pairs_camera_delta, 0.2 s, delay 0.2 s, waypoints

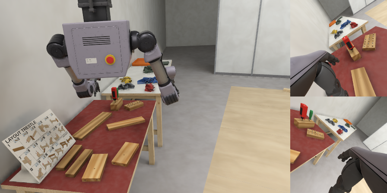R 177 -30 1611, 6 94 34, -1 -34 94, 96, tips 15 -12 123, 26 105 124, 5 106 125, -16 106 122, -40 102 103. L -418 -30 1744, 6 94 34, 1 34 -94, 96, tips 15 12 123, 26 -105 124, 5 -106 125, -16 -106 122, -40 -102 103. Base. Camera 801, -6 -94 -34

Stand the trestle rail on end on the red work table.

R: position x=+0 y=+0 z=+0 rotation rx=+0.0 ry=+0.0 rz=+0.1 | L: position x=+0 y=+0 z=+0 rotation rx=-0.1 ry=+0.0 rz=+0.1 | base forward=+11 left=-50 turn_left=+1.9
